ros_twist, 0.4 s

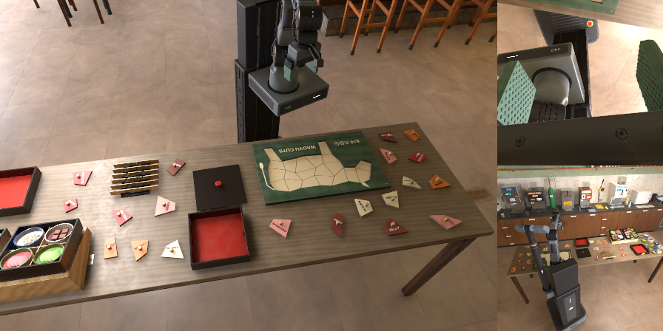R 395 -177 485, 0 0 -100, 0 -100 0, 94. Base. Camera 1149 -809 1148, -56 31 -77, 49 87 0

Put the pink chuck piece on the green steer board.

twist: {linear: {x: 0.001, y: 0.002, z: -0.001}, angular: {x: 0.00, y: 0.00, z: 0.00}}
gripper: {position: 0.094}
cmd_vel: {linear: {x: 0.002, y: 0.000}, angular: {z: 0.321}}
